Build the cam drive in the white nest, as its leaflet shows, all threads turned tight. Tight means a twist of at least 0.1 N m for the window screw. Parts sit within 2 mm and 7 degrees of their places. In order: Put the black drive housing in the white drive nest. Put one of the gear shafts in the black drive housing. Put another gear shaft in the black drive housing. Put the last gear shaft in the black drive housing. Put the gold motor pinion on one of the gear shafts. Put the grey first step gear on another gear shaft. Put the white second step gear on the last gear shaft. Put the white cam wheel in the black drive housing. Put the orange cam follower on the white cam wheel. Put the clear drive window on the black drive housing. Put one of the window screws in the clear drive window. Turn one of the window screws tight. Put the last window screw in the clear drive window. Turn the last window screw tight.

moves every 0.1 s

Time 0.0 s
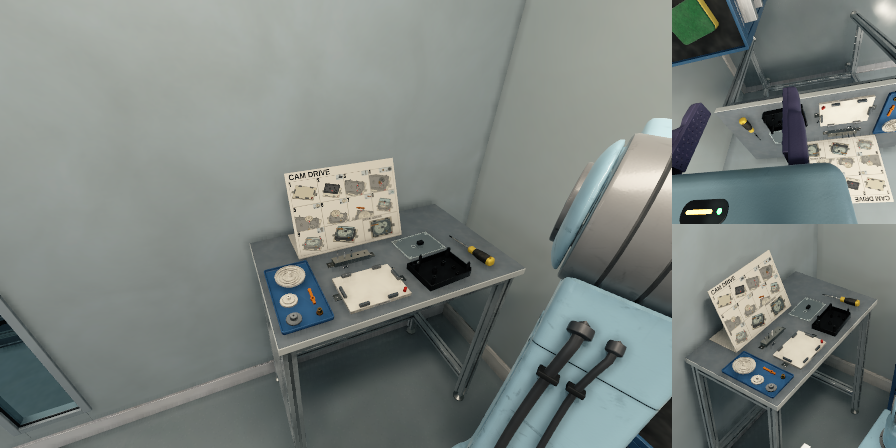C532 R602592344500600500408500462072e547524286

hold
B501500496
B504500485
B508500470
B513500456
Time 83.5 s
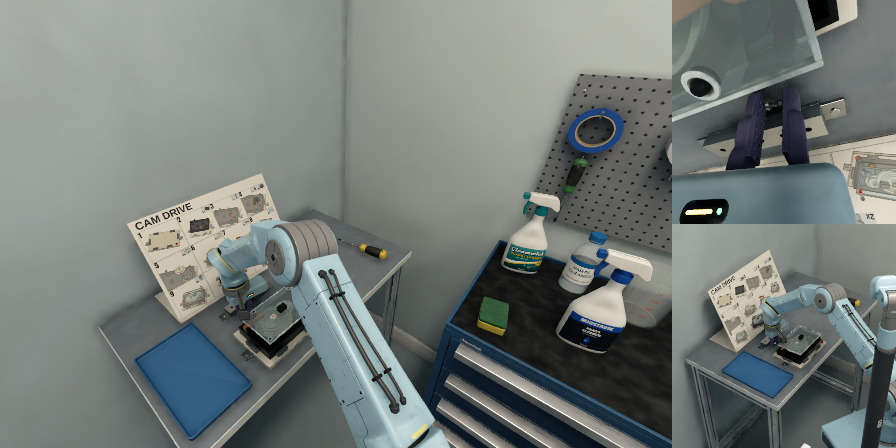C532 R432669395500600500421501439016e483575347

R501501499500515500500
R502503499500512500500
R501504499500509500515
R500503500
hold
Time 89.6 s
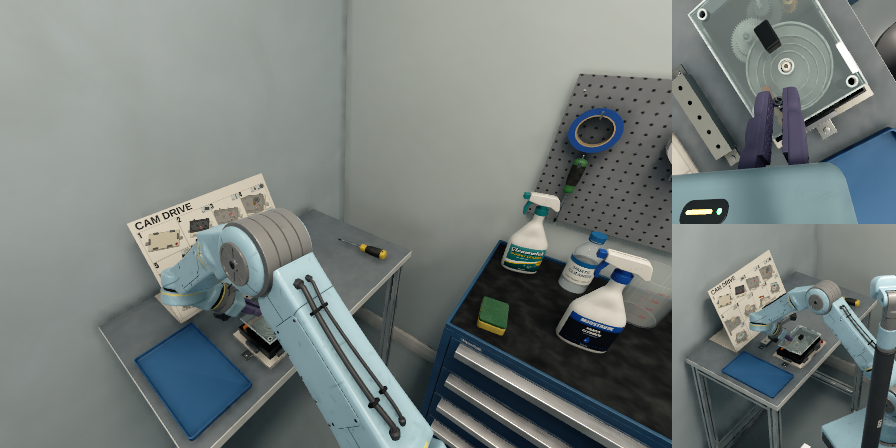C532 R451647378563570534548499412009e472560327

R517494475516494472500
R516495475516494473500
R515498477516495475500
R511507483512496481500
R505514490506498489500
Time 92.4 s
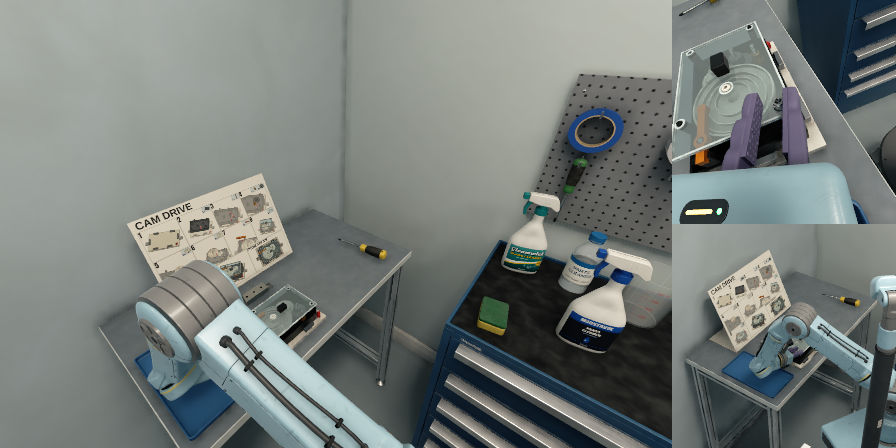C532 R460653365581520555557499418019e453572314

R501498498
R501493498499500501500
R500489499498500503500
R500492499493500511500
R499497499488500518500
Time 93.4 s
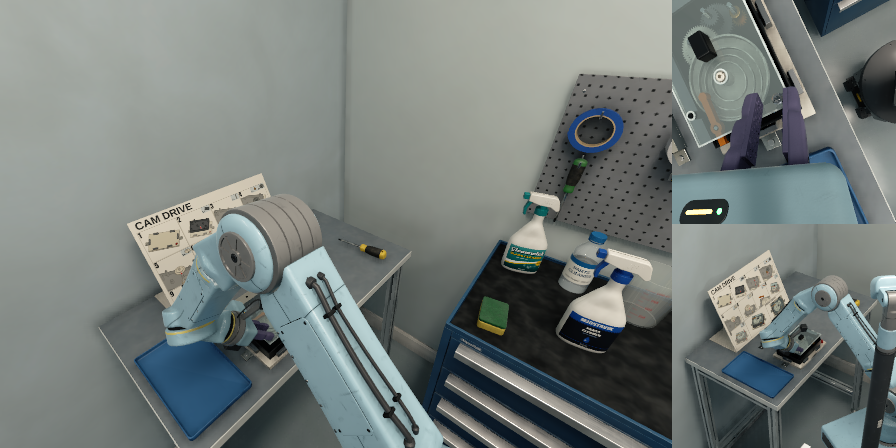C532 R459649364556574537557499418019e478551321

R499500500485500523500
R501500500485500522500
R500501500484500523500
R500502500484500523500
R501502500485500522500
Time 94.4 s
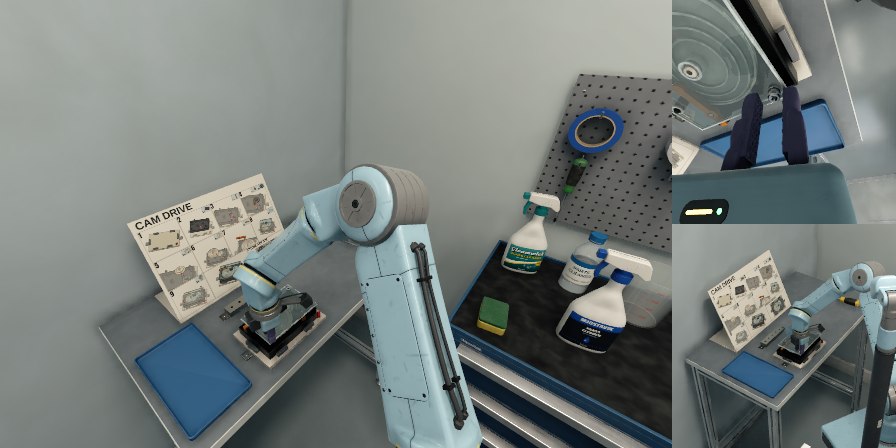C532 R459654364500600500557500418019e512546336

hold
R501500500
hold
hold
R499501502
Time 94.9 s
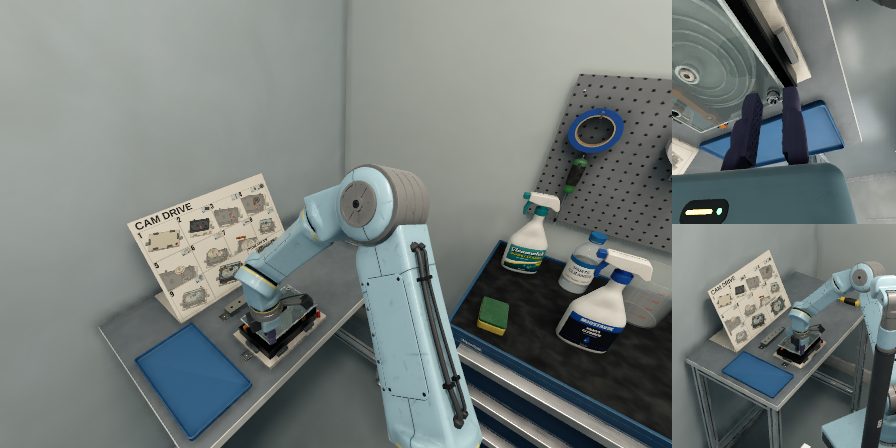C532 R459654364500600500557500418019e512547336

R497501503500500500480
hold
hold
hold
hold
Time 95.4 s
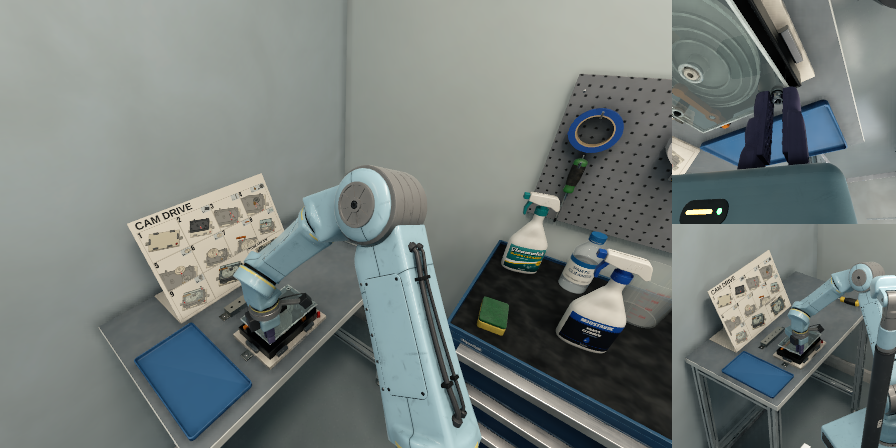C532 R459655364500600499557500418009e512547337

hold
R500500500500504500500
R499500500500524500500
R498500500500545500500
R498500500500553500500
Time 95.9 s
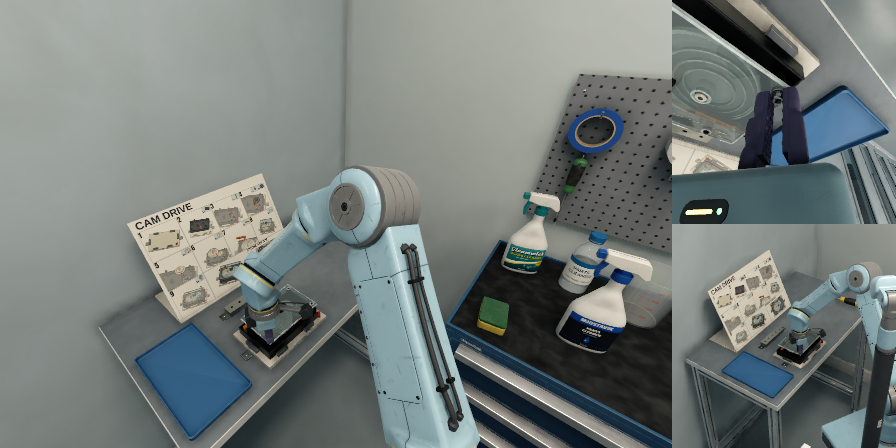C532 R458655364500600500526500403009e509546335

R498500500500555499500
R498500500500556499500
R498500501500555500500
R498500501500555500500
R498500502500555500500e487498491
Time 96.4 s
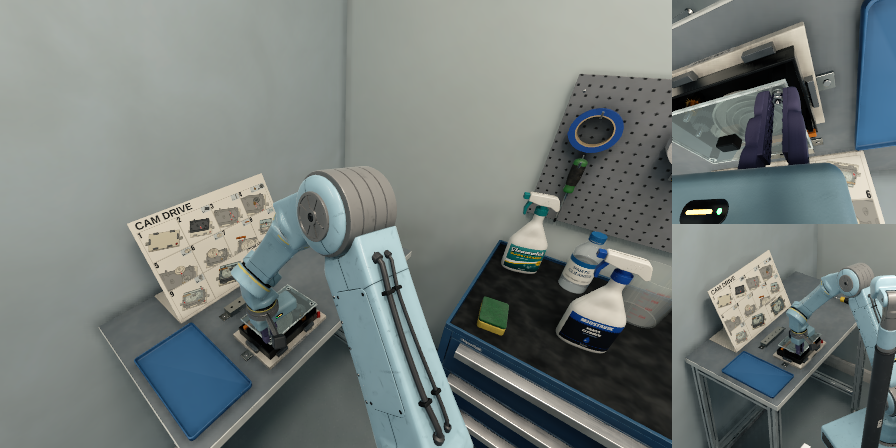C532 R457655365500600500422500438009e500544328

R499500502500555500500
R500500502500555500500
R500500502500556500500
R500500502500555500500
R500500502500555500500
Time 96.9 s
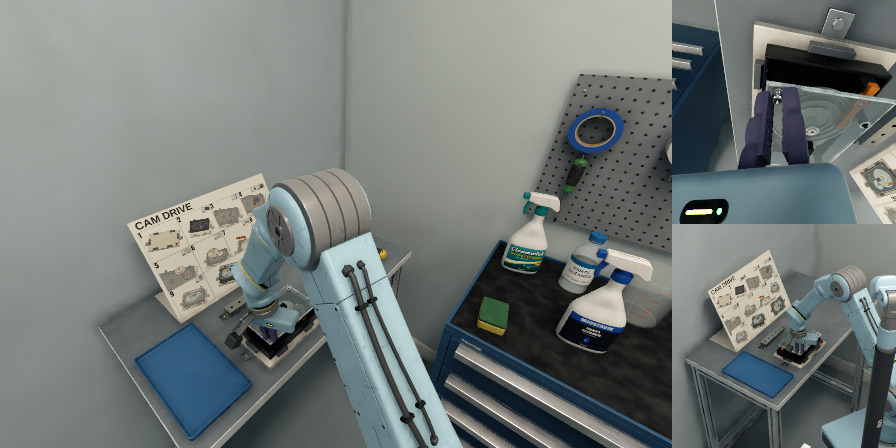C532 R457655366500600500407500536009e492543322

R501500502500555500500
R502500501500556500500
R502500501500555500500
R502500501500555501500
R502500501500555501500
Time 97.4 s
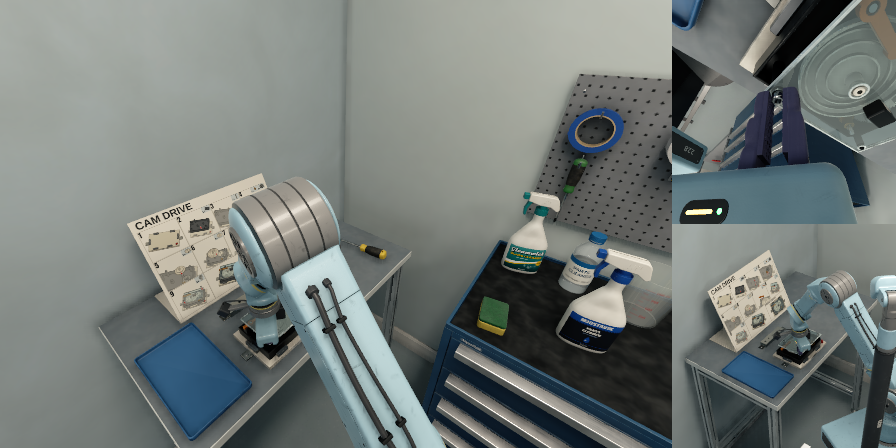C532 R458655367500600500486500599009e484544316

R502500500500555500500
R502500499500554500500e486503489
R502500499500555500500
R502500499500551500510
R500500499500532500507
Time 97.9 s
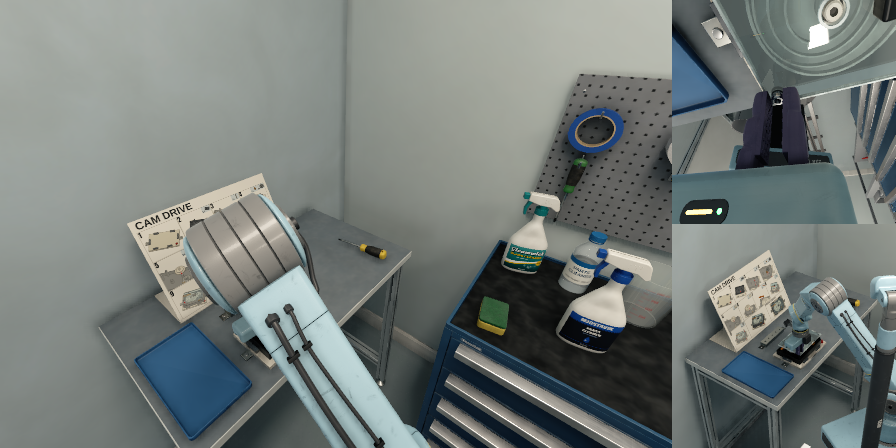C532 R459654367501600500570499571011e475546310

R500500500500511500500
hold
hold
R501500500
R502500501500496500500
R500500502500476500500
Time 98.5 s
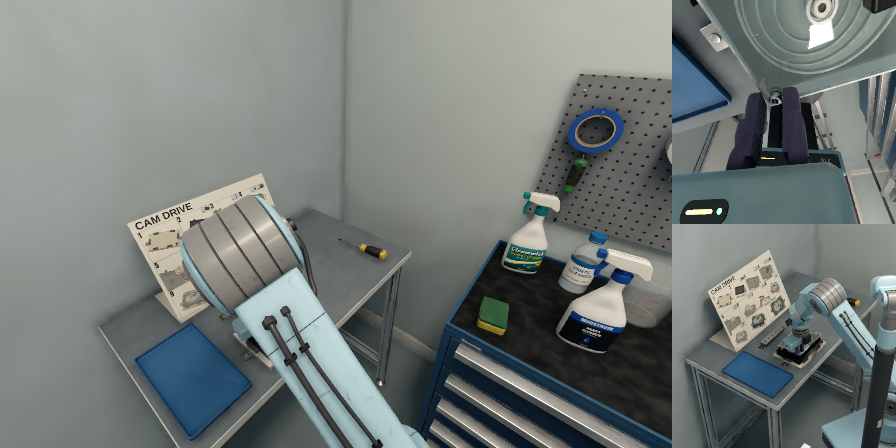C532 R460654367501600500572499569016e474547309

R498500503500456500500
R498500502500447500500
R497500501500445500500
R496500501500444500500
R496500500500444500500
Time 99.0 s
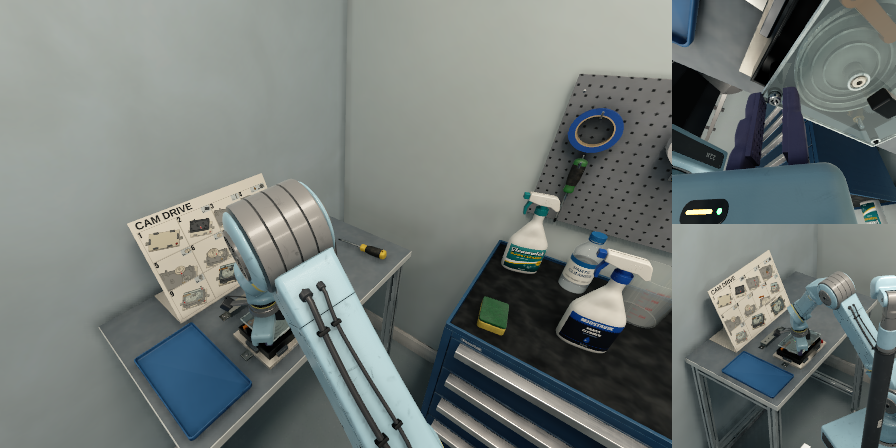C532 R458655368501600500480500598016e482545316

R497500499500444500500e518497513
R497500498500445500500
R498500498500445500500
R498500497500445500500
R499500497500445499500
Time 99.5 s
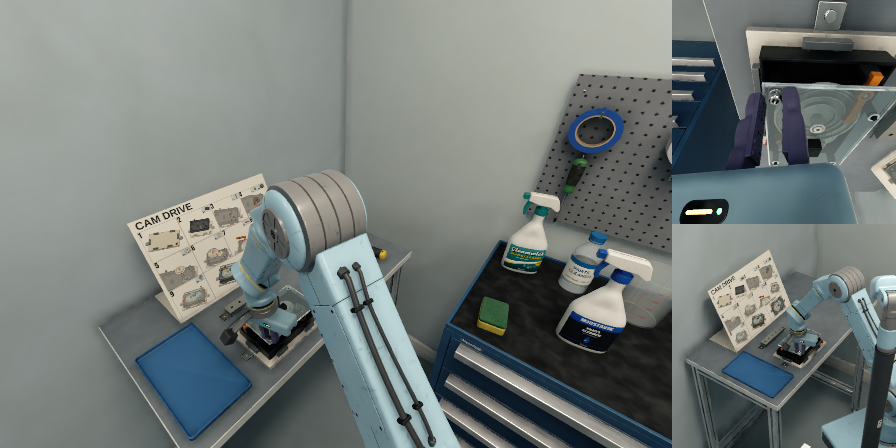C532 R456655366500600500405500531016e491544322

R499500497500445499500
R500500496500444500500
R501500496500445500500
R502500497500445500500
R502500497500444500500
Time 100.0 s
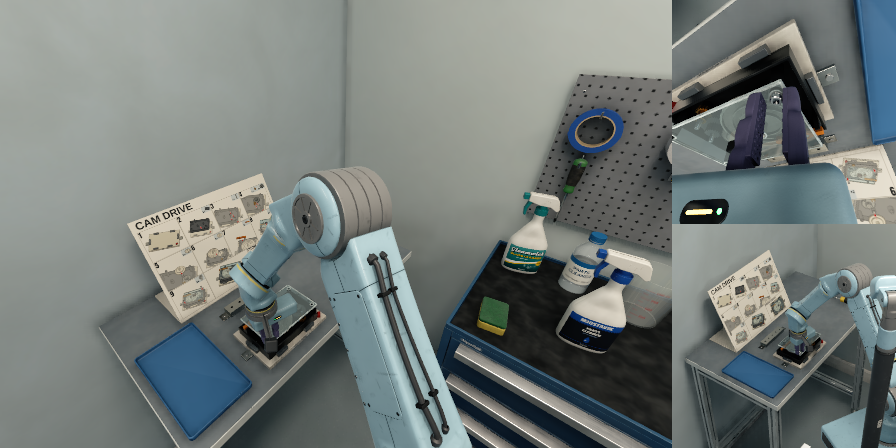C532 R457655365500600500426500433016e499544327

R503500498500444500500e519503513
R503500498500445500500
R503500499500445500500
R503500499500445500500
R503501500500445500500
